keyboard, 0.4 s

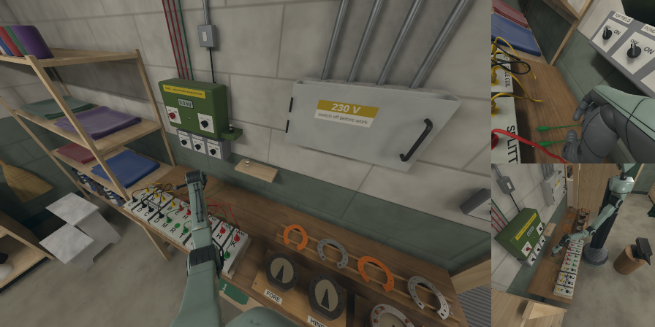R -271 717 671, -1 99 10, -20 -10 98, 11, tips 23 35 128, 24 78 130, 8 52 90, -13 49 80. Base. Head -62 38. Camera 839, 0 62 79, 100 0 0

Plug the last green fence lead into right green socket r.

> f64 w3
